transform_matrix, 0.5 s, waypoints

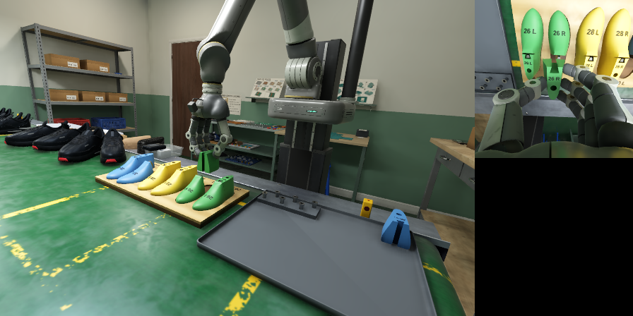R 457 -118 153, 0 0 -100, 9 -100 0, 22, tips 0 -24 175, 30 23 177, 0 22 178, -30 17 178. Base. Camera 966 358 317, -78 -57 -26, -60 80 7
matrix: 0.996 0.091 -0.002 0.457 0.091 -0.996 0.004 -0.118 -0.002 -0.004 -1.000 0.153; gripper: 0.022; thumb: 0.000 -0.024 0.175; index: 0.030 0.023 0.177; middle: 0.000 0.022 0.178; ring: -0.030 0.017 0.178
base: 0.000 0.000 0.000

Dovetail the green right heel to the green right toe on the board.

matrix: 0.996 0.090 0.001 0.460 0.090 -0.996 -0.002 -0.129 0.001 0.002 -1.000 0.152; gripper: 0.008; thumb: 0.000 0.002 0.163; index: 0.030 0.009 0.173; middle: 0.000 0.005 0.172; ring: -0.030 0.003 0.172
